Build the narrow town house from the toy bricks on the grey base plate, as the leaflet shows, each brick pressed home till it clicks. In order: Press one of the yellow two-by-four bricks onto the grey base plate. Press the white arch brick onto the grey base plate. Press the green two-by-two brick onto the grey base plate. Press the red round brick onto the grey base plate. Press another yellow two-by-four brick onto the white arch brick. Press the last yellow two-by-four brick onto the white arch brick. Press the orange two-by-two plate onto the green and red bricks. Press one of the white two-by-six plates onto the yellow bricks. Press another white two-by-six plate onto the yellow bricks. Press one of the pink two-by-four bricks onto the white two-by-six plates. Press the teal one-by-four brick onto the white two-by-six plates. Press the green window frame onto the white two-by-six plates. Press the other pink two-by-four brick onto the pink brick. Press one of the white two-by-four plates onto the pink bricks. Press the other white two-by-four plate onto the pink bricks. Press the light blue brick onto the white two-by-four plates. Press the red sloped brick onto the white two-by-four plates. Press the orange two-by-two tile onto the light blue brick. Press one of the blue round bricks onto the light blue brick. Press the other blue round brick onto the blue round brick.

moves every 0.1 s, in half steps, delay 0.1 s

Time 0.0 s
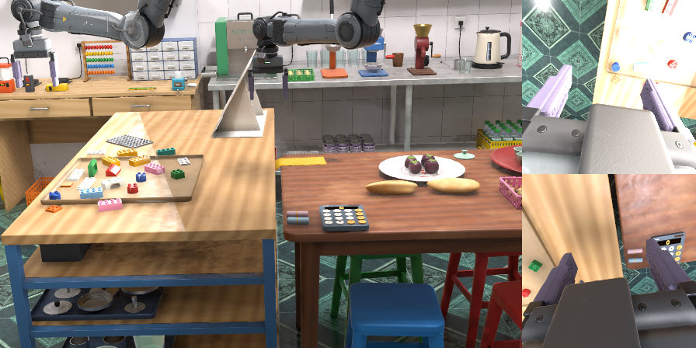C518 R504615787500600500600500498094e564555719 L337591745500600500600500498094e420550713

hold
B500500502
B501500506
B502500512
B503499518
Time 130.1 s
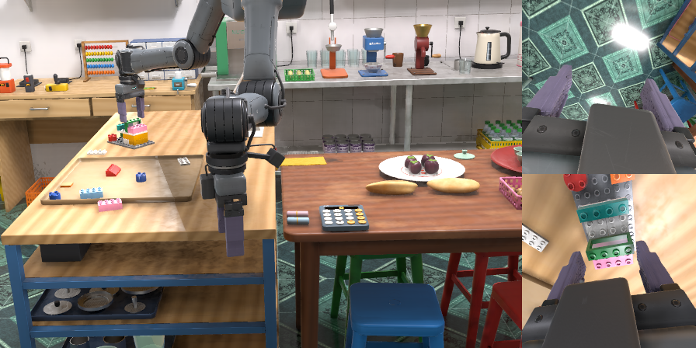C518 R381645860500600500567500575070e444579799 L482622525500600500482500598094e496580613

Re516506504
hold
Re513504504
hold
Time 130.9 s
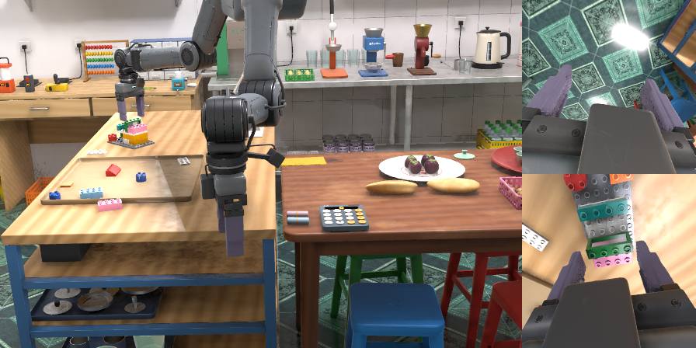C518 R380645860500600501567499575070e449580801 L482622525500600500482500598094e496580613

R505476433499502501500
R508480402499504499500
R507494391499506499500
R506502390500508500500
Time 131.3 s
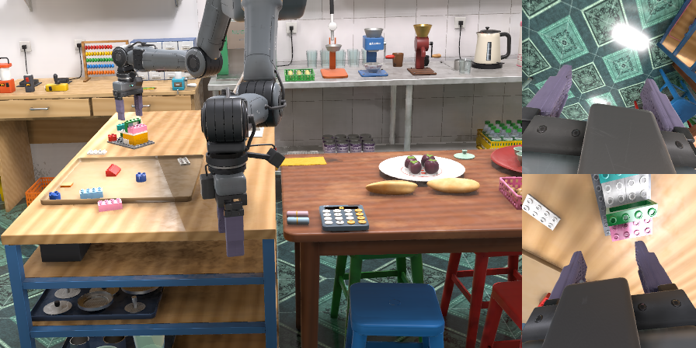C518 R381641845500600500568500573067e453585794 L482622525500600500482500598094e496580613

R507504391500510500500
R507506391499512499500
R506506390499514499500
R507506391500512500500
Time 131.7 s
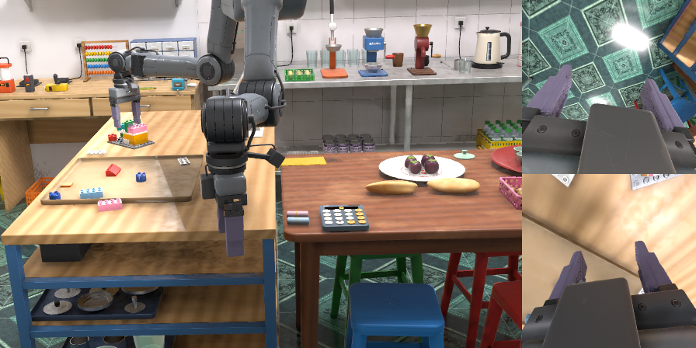C518 R383642821500600501574499567067e463589782 L482622525500600500482500598094e496580613

R507506391499512501500
R507506391499512501500
R507506391500512500500
R507506391499512499500
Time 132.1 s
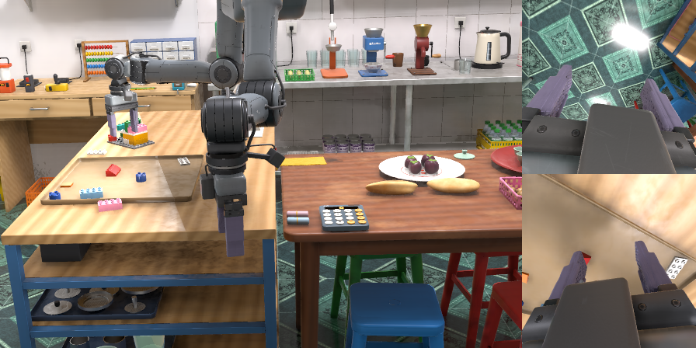C518 R385643796500600501580500560067e472590776 L482622525500600500482500598094e496580613

R506506392499512499500
R506506392499512501500
R507506391499512501500
R507506391499512499500
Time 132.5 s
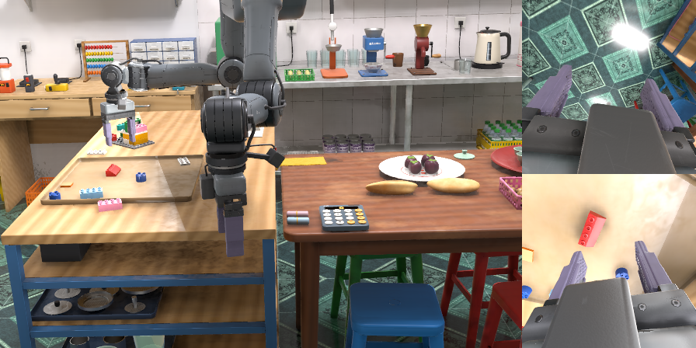C518 R386644772500600501586500552067e477590776 L481622525500600500482500598094e496580613

R506504392499512499500
R506504392500512500500
R507506391499512501500
R507506391499512501500
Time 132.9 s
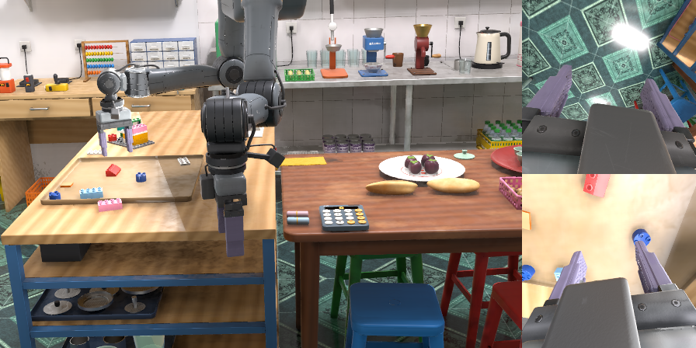C518 R388646748500600501590499543067e474590775 L482622525500600500482500598094e496580613

R506504390499510499500
R507504391499510499500
R507504391499512501500
R507506391500512500500
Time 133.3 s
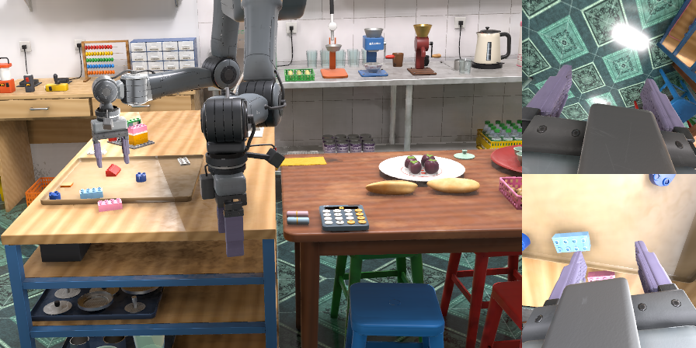C518 R389647724500600501594500535067e468590770 L481622525500600500482500598094e496580613

R507506391500510500500
R506516398499506501500
R506534412497504500500
R504542440499502499500e488486458
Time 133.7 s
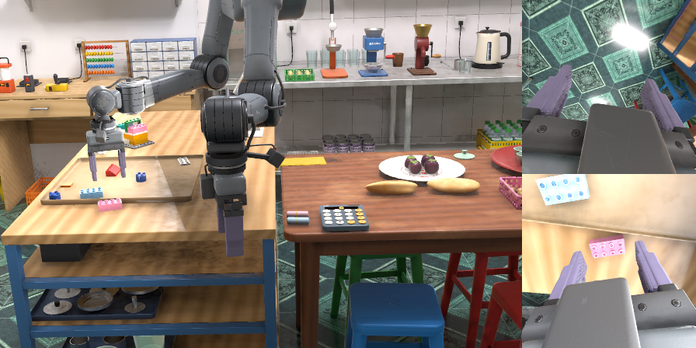C518 R391650701500600501596500529067e460587759 L481622525500600500482500598094e496580613

R502540474
R500528497
hold
hold
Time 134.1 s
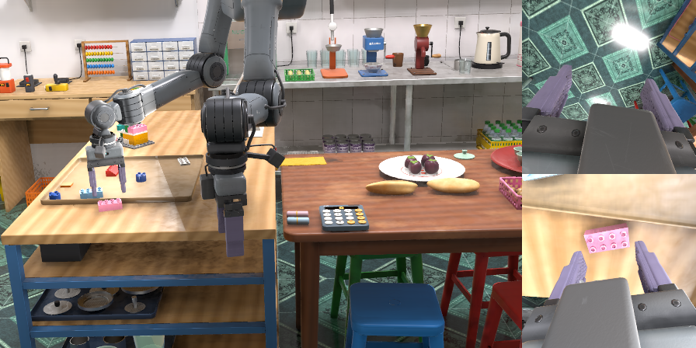C518 R391657695501600500596499528067e458585752 L482622526500600500482500598094e496580613

hold
hold
hold
R499516507500500500495
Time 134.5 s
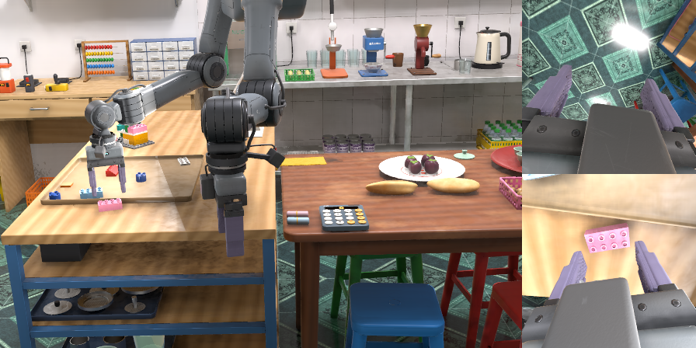C518 R391657695500600500596500528067e458585752 L482622525500600500482500598094e496580613

R497530511e497502509
R497532509
R499526504
R500514497
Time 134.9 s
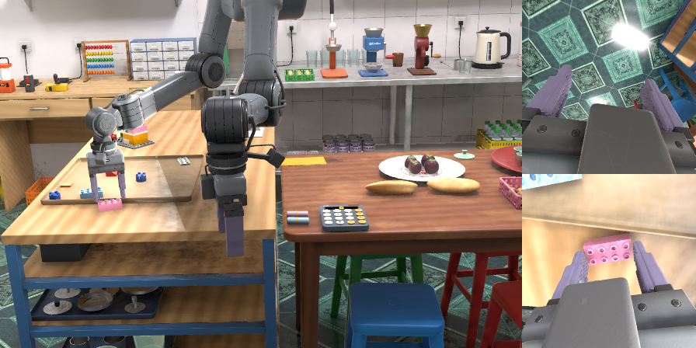C518 R391663697500600500596500528062e458585753 L481622526500600500482500598094e496580613

hold
hold
R500500503500502500460
R501500501500502500460
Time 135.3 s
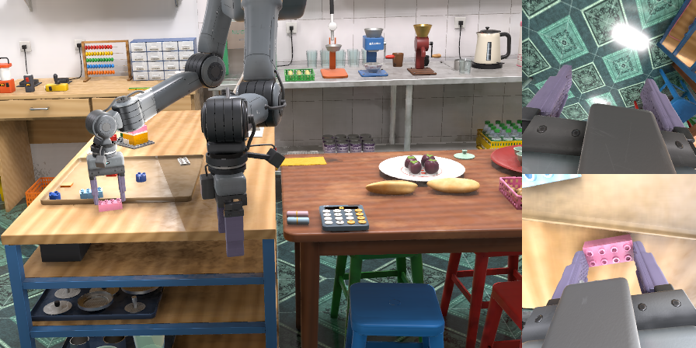C518 R391664697500600500596500528057e457585752 L482622525500600500482500598094e496580613

R500500500500500500490
R500500500500500500490
R500498500500500500490
R500484500
R499466504
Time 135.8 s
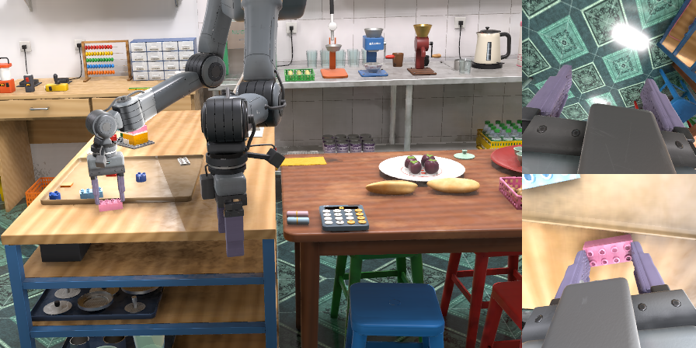C518 R391664697500600500596500528057e458585753 L482622525500600500482500598094e496580613

R498448531
R499442559500498500500
R498456586500494500500
R498472600501492499500
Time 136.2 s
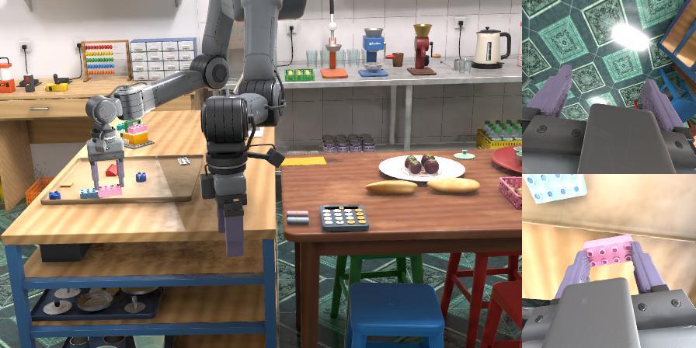C518 R391654703500600500596500528057e461587759 L482622525500600500482500598094e496580613

R497484608501490499500
R496490609500488500500
R497492608501488501500
R497492608503488500500
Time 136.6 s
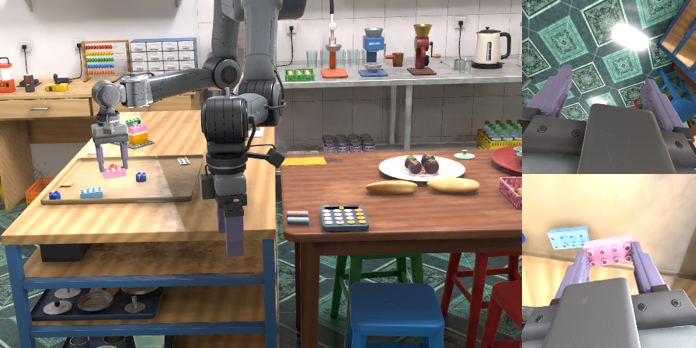C518 R390649726500600499593500536057e469590769 L482622525500600500482500598094e496580613

R495492606501488499500
R495492606500488500500
R497490608500488500500
R497490608501488499500
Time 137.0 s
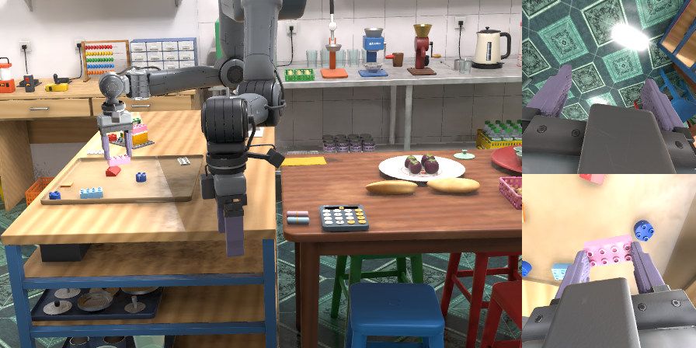C518 R389647750500600500590500544057e476590774 L481622525500600500482500598094e496580613

R495492606503488500500
R495492606501486501500
R497490608500486500500
R495490606500488500500
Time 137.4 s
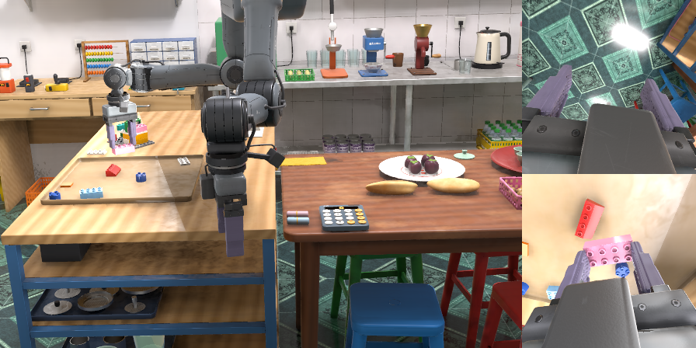C518 R388645774500600500585500553057e479590774 L482622525500600500482500598094e496580613

R495490606501488501500
R495490606503488500500
R497490608501488499500
R496490609500488500500
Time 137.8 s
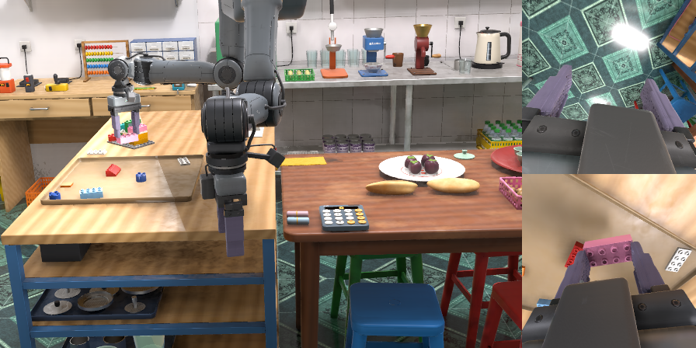C518 R387643797500600500579500561057e475590774 L482622525500600500482500598094e496580613

R495490606500488500500
R495492606503488500500
R496490609503488500500
R497490608500488500500
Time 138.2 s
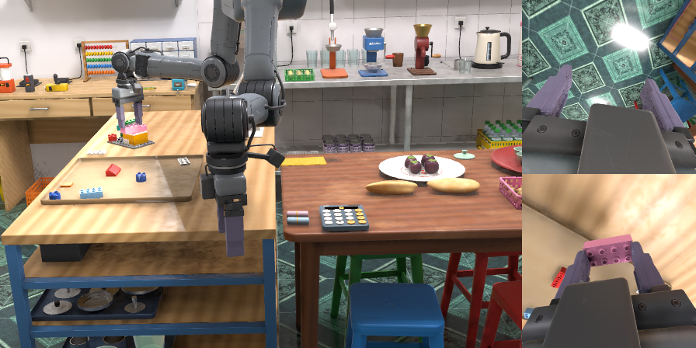C518 R386641821500600500573500568057e466589779 L482622525500600500482500598094e496580613

R495490606500490500500
R495490603501492501500
R497494593
R499502576501498499500
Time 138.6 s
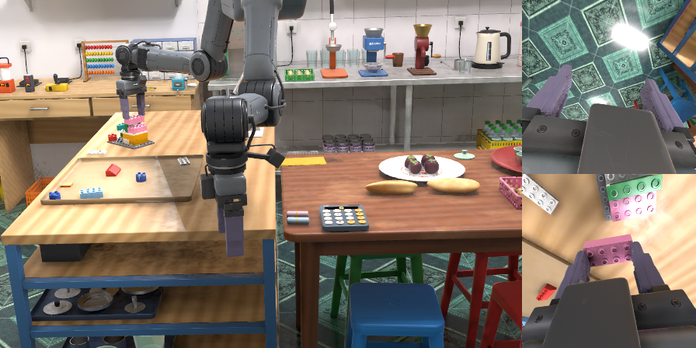C518 R385639845499600500567501574057e456586789 L481622525500600500482500598094e496580613

R498508548
R501510523
R502512507
R500510503
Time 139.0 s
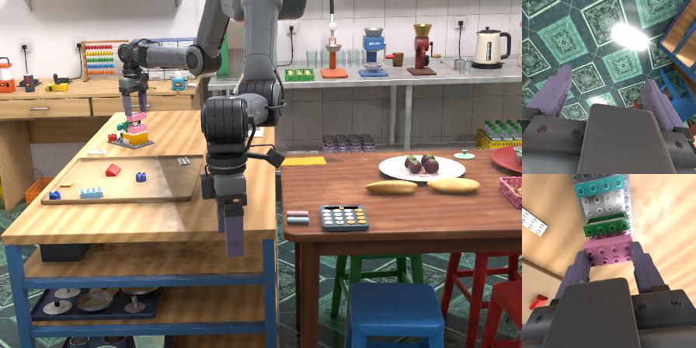C518 R385640857500600500567500575057e453583797 L481622525500600500482500598094e496580613

R500506500
hold
hold
hold
